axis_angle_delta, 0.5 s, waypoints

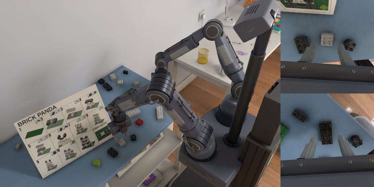R 469 -37 58, 0 -1 -100, -73 -68 1, 51. L 396 365 58, 0 0 -100, -20 -98 0, 51. Base. Camera -312 936 1193, 51 -52 -68, -73 -68 -3

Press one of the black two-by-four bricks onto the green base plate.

right position: 0.2 0.1 -3.7; rotation: 0.91 -0.42 0.03 0.5
left position: 0.0 0.0 0.0
base: 0.0 0.0 0.0
